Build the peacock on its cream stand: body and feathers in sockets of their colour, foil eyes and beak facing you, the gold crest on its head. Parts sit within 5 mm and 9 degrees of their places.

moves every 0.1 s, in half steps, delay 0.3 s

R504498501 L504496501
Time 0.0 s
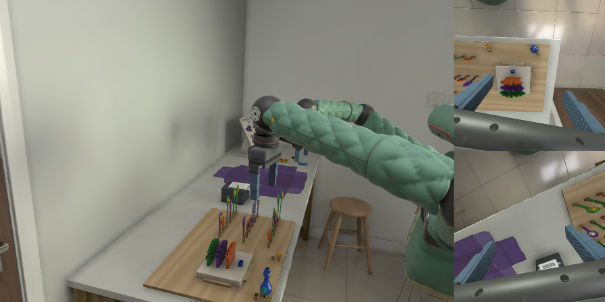C516 R585610626500600500451500413110e680572707 L528591477500600500452500412110e604554377

hold
R502496500 L504498501
R502492500
R502488500e492494498 Le490490506
R504486501e494488499
R504484501e494490501 Le491486504
R504484501e492492500 Le491488504
R502482500e492488498 Le489486504
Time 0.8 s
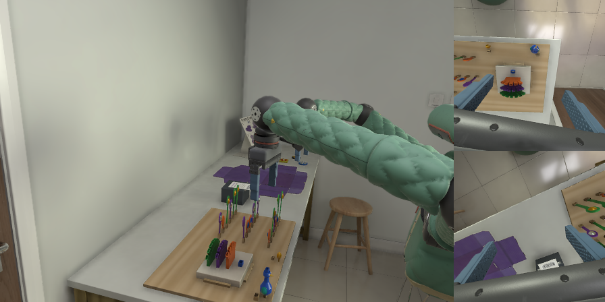C516 R585609626500600500451500413110e679571707 L528592477500600500452500412110e603553377

R502478500e492484498 Le489486504
R504476501e492482498 Le489484504
R504474501e492480498 Le489482504
R504470501e492476498 Le489480504
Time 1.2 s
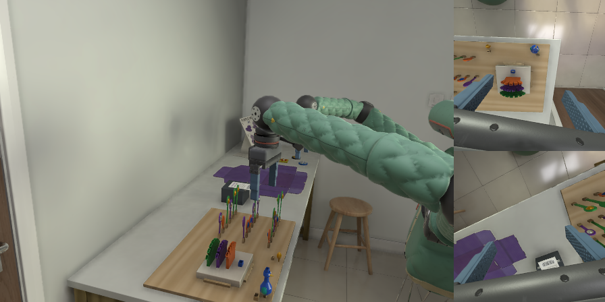C516 R585606626500600500451500413110e680568707 L528591477500600500452500412110e603552376

R504468501e492474498 Le487480501
R502466500e492472498 Le487478501
R502466500e492472498 Le487478501
R502464500e492470498 Le487476501
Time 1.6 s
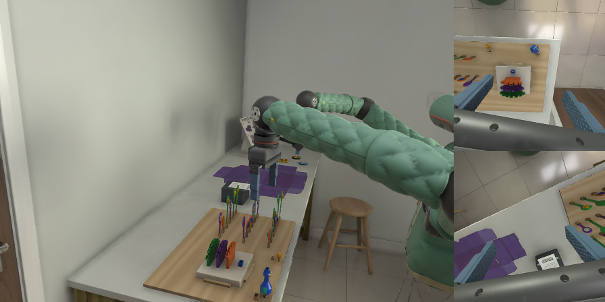C516 R585600626500600500451500413110e680563707 L528592477500600500452500412110e602549375

R504460501e492466498 Le485474501
R504460501e492466498 Le485474501
R504460501e492466498 Le485474501
R504458501e492464498 Le485472503
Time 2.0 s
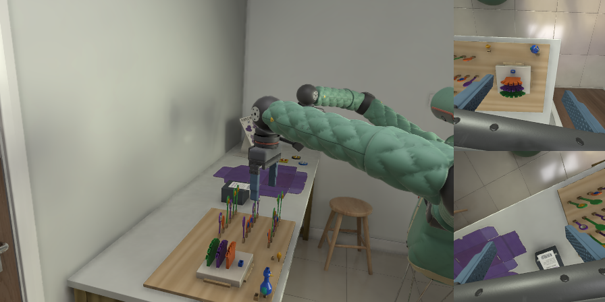C516 R585594626500600500451500413110e680556707 L528592477500600500452500412110e601546374

R504454501e492460498 Le485470503
R504454501e492460498 Le485472503
R502454500e490462498 Le485472503
R502450500e490460498 Le487470503
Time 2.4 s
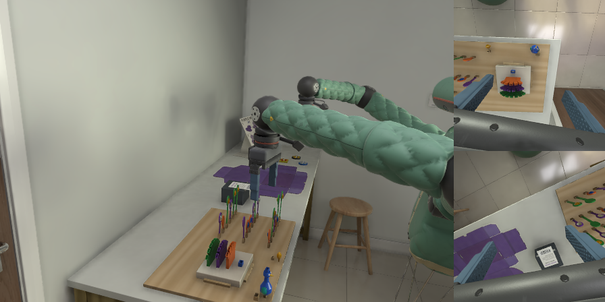C516 R585585626500600500451500413110e680547707 L528592477500600500452500412110e599542373

R504450501e490460498 Le487470503
R504450501e492458498 Le487470503
R504448501e490458498 L502498499e486468505
R504450501e490460498 Le486468505
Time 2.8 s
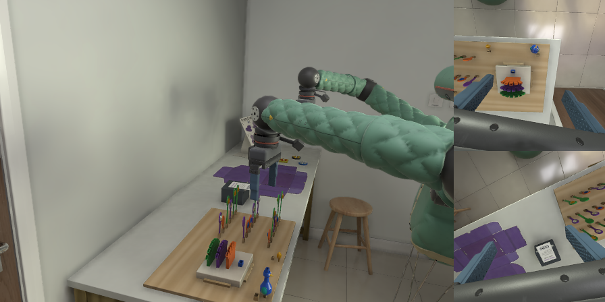C516 R585576626500600500451500413110e680538707 L528591477500600500452500413110e598538372

R504454501e490462498 Le486468505
R502458500e490462498 Le486470505
R502456500e490462498 Le486470505
R504456501e490462498 Le486468505
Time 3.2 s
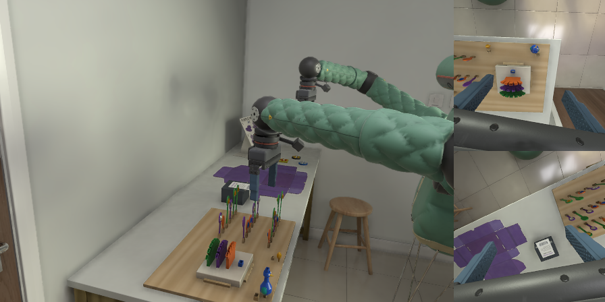C516 R585566626500600500451500413110e680529707 L527592477500600500452500412110e597533371

R504456501e490462498 Le486466507
R504458501e490464498 Le486468507
R504458501e490466498 Le486470507
R504460501e490466498 L504496499e486470507
